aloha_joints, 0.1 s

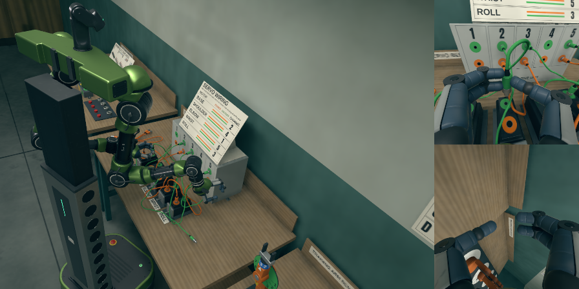R joints 58 -18 132 -2 -96 -29, 319 -532 235, 66 -50 -57, 57 -17 81, 30, tips 0 -24 129, 12 22 130, -12 23 130. L joints -28 -31 107 95 -42 -14, 380 -27 196, 86 -50 -9, -50 -86 -8, 7, tips 0 13 128, 12 -11 130, -12 -11 130. Torso joints 763. Base. Camera -679 -1086 1359, 69 42 -59, 59 -80 11
[-0.487, -0.541, 1.861, 1.665, -0.735, -0.242, 0.06, 0.000, 0.013, 0.128, 0.012, -0.011, 0.130, -0.012, -0.011, 0.130, 1.015, -0.312, 2.296, -0.026, -1.674, -0.513, 0.24, 0.000, -0.024, 0.129, 0.012, 0.022, 0.130, -0.012, 0.023, 0.130, 0.763, 0.000, 0.000, 0.000]

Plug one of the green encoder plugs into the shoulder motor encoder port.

[-0.485, -0.461, 1.662, 1.792, -0.763, -0.410, 0.00, 0.000, 0.001, 0.121, 0.012, 0.000, 0.123, -0.012, 0.000, 0.123, 1.015, -0.312, 2.296, -0.026, -1.673, -0.513, 0.24, 0.000, -0.024, 0.129, 0.012, 0.023, 0.130, -0.012, 0.023, 0.130, 0.763, 0.000, 0.000, 0.000]
